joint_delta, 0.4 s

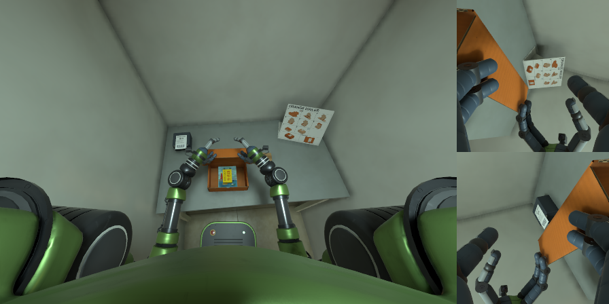R joints -4 -21 116 103 -36 82, 503 -55 1089, 68 57 -46, -35 -30 -89, 76, tips 0 -47 146, 12 46 147, -12 45 147. L joints -4 -23 118 105 -32 80, 499 67 1089, 72 -52 -46, 37 -28 89, 75, tips 0 47 145, 12 -45 147, -12 -45 146. Torso joints 754. Base. Head 0 60. Camera 94 0 1743, 50 0 -87, 0 -100 0

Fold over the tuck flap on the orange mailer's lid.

R522480460577459410503t500499500i500502500m500502500 L521479461586459403504t500500500i500497500m500496500 B501500500
